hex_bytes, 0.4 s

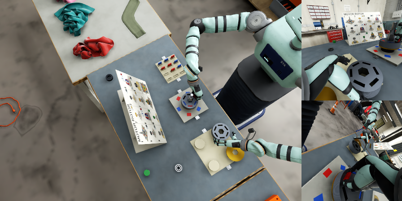R 217 1190 451, -10 99 -5, 50 1 -87, 13, tips 13 21 104, 13 56 106, 6 38 53. L 369 1232 223, -22 77 60, 94 0 34, 81, tips 13 19 99, 18 -98 99, 3 -98 100. Base. Camera 1279, -4 94 34, 100 4 0

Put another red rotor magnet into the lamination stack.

7FD7F77DD800800800C6D7FD7AA8097F985380B800800800800800800800800800000800800800800800800800800800800800800
